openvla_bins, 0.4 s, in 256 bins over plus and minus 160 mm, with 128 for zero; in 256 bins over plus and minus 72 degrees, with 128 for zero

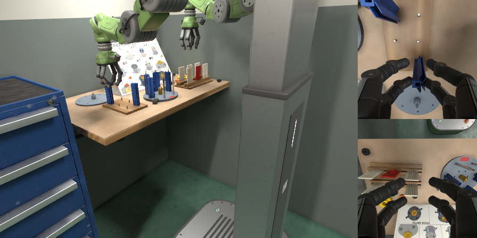R 62 -390 1256, 4 92 40, -62 33 -71, 38, tips 18 -27 147, 18 27 146, -18 27 147, -18 -27 146. L -313 -163 1071, 4 91 40, -65 33 -68, 26, tips 18 21 146, 18 -21 147, -18 -14 148, -18 14 148. Base. Camera 1179, -4 -92 -40

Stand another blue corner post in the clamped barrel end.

128 128 128 128 128 128 76 128 128 128 128 128 128 128 128 128 128 128 128 128 106 118 128 128 128 53 128 128 128 128 128 128 128 128 128 128 128 128 128 128 128
